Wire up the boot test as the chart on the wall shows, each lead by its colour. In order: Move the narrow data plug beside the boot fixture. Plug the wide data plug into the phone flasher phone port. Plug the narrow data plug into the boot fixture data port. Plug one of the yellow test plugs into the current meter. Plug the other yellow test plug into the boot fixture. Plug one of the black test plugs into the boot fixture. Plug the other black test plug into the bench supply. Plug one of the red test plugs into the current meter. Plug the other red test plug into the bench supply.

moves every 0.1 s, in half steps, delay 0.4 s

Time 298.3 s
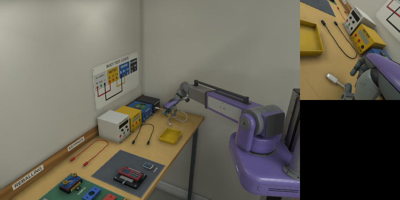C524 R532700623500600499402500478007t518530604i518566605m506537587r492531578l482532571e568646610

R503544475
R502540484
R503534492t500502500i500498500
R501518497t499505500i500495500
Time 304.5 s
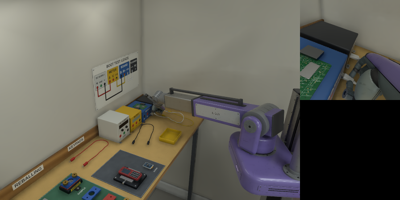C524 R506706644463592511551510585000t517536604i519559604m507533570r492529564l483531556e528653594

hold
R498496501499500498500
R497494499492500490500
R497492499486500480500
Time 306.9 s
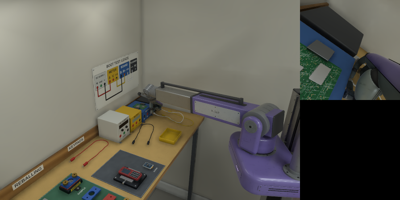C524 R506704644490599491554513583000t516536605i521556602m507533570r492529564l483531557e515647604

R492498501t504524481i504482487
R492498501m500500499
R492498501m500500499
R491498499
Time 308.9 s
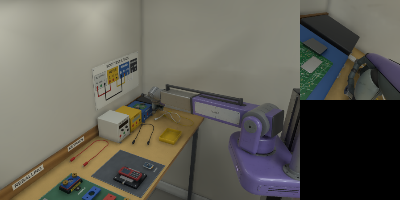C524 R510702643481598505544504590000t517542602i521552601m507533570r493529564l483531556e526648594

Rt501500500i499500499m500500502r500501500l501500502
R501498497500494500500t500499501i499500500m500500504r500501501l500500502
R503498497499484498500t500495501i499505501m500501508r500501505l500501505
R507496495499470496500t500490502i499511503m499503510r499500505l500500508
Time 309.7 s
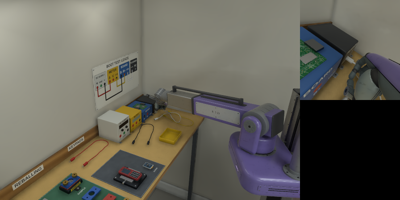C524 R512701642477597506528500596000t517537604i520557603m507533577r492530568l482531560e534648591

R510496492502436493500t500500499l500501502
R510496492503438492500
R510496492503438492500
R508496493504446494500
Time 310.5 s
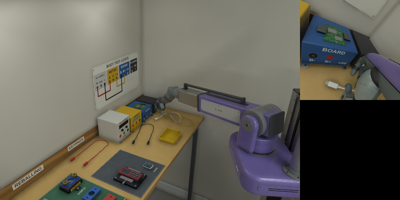C524 R515700638490599494446500584007t517529604i518566605m506536587r491531578l482532570e551647598

hold
R493510492507500502500t500501500i500499500
R485524484517498504500t500503499i500498499m500499497r500499497l501500498
R481538479522498507500t500501499i500499499m500500499r500500499l501500500
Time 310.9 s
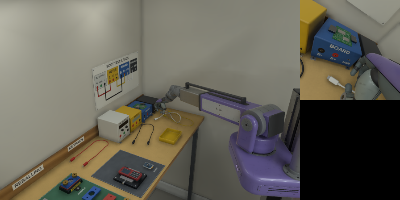C524 R516700638492599493436500577007t517529604i518566605m506536587r491531578l482532570e553646600

R482544481524500508500t500501500m500501500l500500501
R489540487518502508500i500501500r500500501
R495530493511500506500
R499516498506500504500m500500501
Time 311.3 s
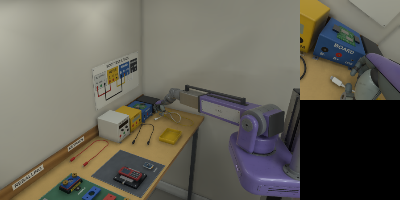C524 R513704636489599503436491576004t517531603i518565605m506536585r491531577l482532569e552652595

hold
Rt500499500
Rt500501500i500499500
Rt500505501i500496500
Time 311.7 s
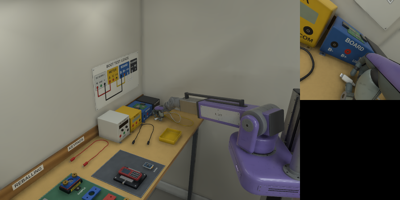C524 R512711635485598512437481575005t517531604i518566605m506537586r491531579l482532571e552660590

Rt500504501
Ri500496499
Rt501503499i501496499
Ri501496499
Ri500496499
R500502500t500500499i499500500
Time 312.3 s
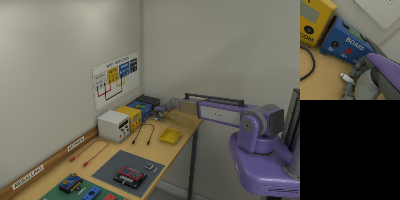C524 R512711635485598512437481575001t517534605i518563605m506536587r491531579l482532571e552660589

Ri500499499m500499498r500500497l501500498
Rm500498496r500499496l501500497
Rt500501500i500497499m500498496r500499496l502499496
Rm500498496r500499496l501499497
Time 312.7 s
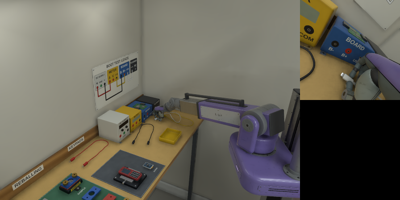C524 R512711635485598512437481575000t518535604i519559604m506536587r491531579l482532571e552661589

Rm500499496r500499496l501500497
Rt500501500r500499496
Rm500500497
R500500500497500499500t500502499r500500497l501500499
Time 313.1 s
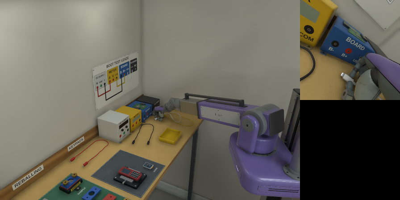C524 R512711635485598512437481575000t517535603i519559603m506535583r492530575l482531567e552661589

R500502500491500493500m500499497r500500497l501500499
R500504500487500488500i500497498r500500497l501500498
R500504500483500485500m500499497r500500497
R500504500481500484500i501496498r500500497
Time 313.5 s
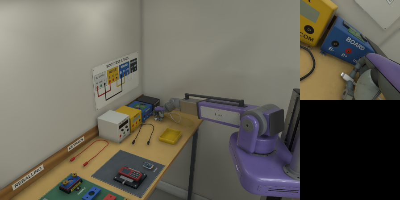C524 R512711635485598512437481575000t517536603i519559604m506534579r492530572l483531564e552660589

R500506500483500485500
R500506500488500490500
R502508499492500495500
R502508499497500497500
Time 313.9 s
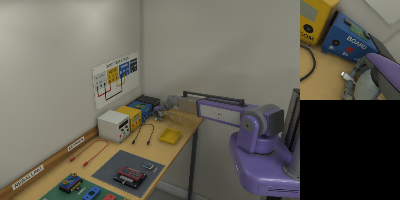C524 R512711634494600501436496576000t517537603i519559603m507533576r492530569l483531562e548657594

R501508497
R501508497503500501500t500499501l501500500
hold
hold
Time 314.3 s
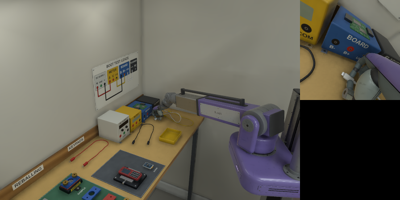C524 R512712634499600495436503576000t518537602i519560604m507533576r492530569l483531561e546656597

hold
hold
R501502497
R501494497t500502500m500500499r499500498
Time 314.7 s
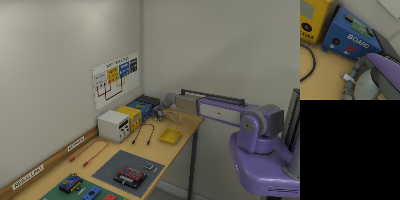C524 R512712634498600497436501577000t518536603i519559603m507533576r492530569l483531561e546656596

R501484497i500496499m500500498r499500497l501500499
R501474497
R500466496499498503500t500503498m500500498r500500497
R499452492498496505500t500505498i500496499r500500497
R496436491498492505500t500505497l501500500
R492428501498488505500i501496498
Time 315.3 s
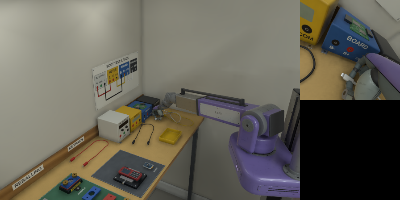C524 R512710634498600496436502577000t518536604i519558603m507533574r492529567l483531560e547654596

R487428516498484505500
R478434538499480503500
R474446555500478500500
R472462566501478497500
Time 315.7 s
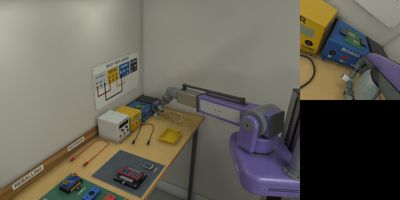C524 R511698633495600495432501573000t518536605i519557604m507533573r492529566l483531559e548644597

R475476568501480497500
R482498558501484497500
R486512548501488497500
R489518538500492496500
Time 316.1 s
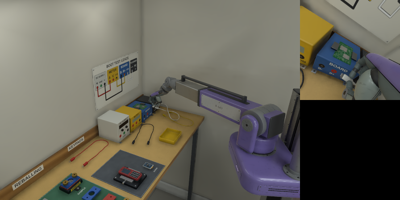C524 R506687644496600494421501562000t518536605i519557603m507533573r492529566l483531559e544635611

R493516531500494496500
R498508516
hold
R501498497
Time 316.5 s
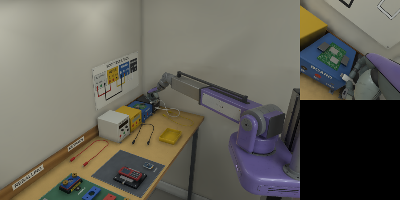C524 R503688655499600494416503554000t518536605i519557603m507533573r492529566l483531559e540636624

hold
hold
R502502499499498498500
R503504501t500504497i500497499
R500506500497498497500m500500501r500500499
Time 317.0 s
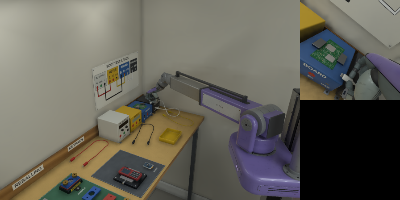C524 R502689657500600494415504553000t518536605i519557603m507533573r492529566l483531559e540637626

R499506498l501500501
R501506497499500496500r499500500l501500502
R502506499499500498500
R502508499496500501500
R502510499493500505500
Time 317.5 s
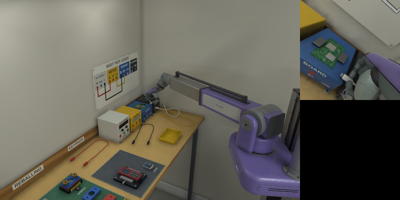C524 R502691657502600492414506552000t518536605i519558604m507533573r492529566l483531559e539637628

R500510500488500507500
R500512500484502508500t500502500m500500501
R500512500483502511500
R501514497481502512500
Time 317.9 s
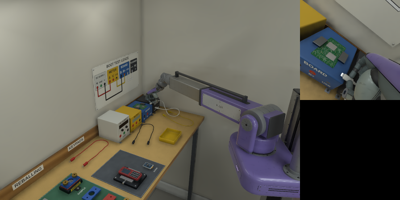C524 R503691657502600490415507552000t518537603i519559604m507533574r492529567l483531560e539638629

R501514497479502512500
R502514499479500512500
R500508500483500511500
R502502499486502508500
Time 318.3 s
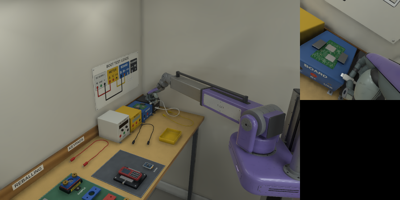C524 R502691657495598480415506552000t518537602i519559604m507533575r492529567l483531560e542640634

hold
R501502497496500501500
hold
Ri501495497
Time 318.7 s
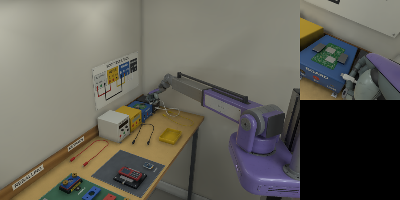C524 R502693656487594467414507551000t518536604i519559604m507533575r492529567l483531560e545643639

Rt500504498i501493496m500500501r500501500l501500502
R501500497502500499500t500509495i502489493
R501500497504500499500t501515491i503485489m500500499r500500498l501500501
Rt502516491i504484489m500500497r500500496l501500498
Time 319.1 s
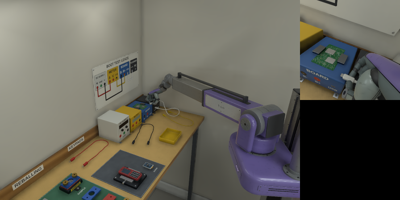C524 R502693656486592464414507551000t518536604i519559604m507533575r492529568l483531560e545643640

R500498500
R500496500m500500497r500500496l501500498
R501494497m500500497l500500499
R501490497
R499488498
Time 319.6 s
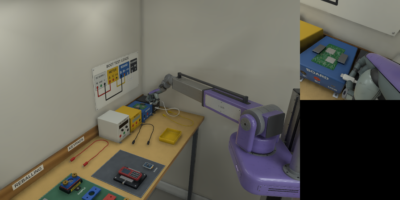C524 R502693656487593466414507551000t518536604i519557603m507533573r492529566l483531559e545643639

hold
hold
R501496497t501517489i503486491r499500498l501501499
hold
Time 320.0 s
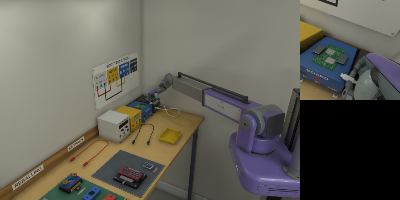C524 R502692656487593466414507551000t518536605i519557603m507533570r492529564l482530558e545642639

hold
hold
hold
R502496499500502500500
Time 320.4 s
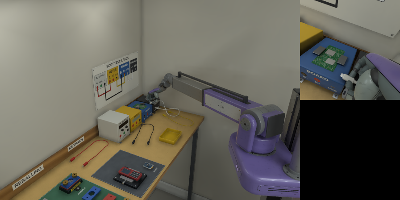C524 R502691656487593466414507551000t517536605i519557603m507533570r492529563l482531557e545642639

R501486497502510499500
R503476492502520499500
R508472482501536497500
R514474475501548497500
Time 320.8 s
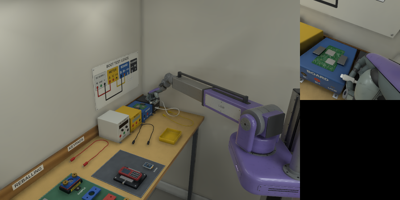C524 R502691656487593466415507552000t517536605i519557603m507533570r492529563l482531556e545642639

R519482471501556497500
R522492468502560499500
R524498467500562500500
R523500465499560498500
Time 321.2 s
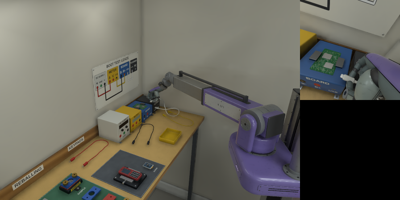C524 R503687654480593470430507571000t516536605i519557603m507533570r492529563l482531556e546637629

R521500466499560498500
R519502467500560500500
R521512471498562501500
R516524475497562499500
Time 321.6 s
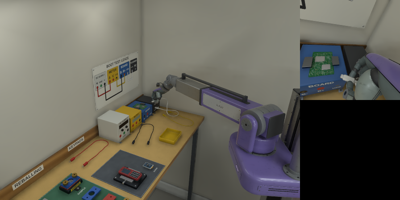C524 R508686648470594481466508594000t516536605i519557603m507533570r492529563l482531556e547636610

R512542480496562500500
R508556486496560501500
R502562493495552504500
R494556500495544504500
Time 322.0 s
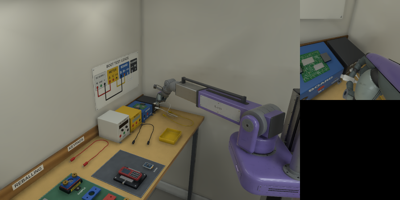C524 R511688642464593495510509599000t516536605i519557603m507533570r492529563l482531556e544638596

R487544505495530504500
R486532508497518503500
R491516505499508503500
hold
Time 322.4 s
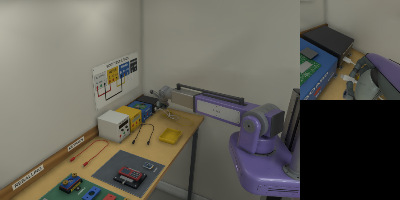C524 R512700641462592506545513588000t516536605i519557603m507533570r492529563l482531556e536648592

hold
hold
hold
R494498502498504501500
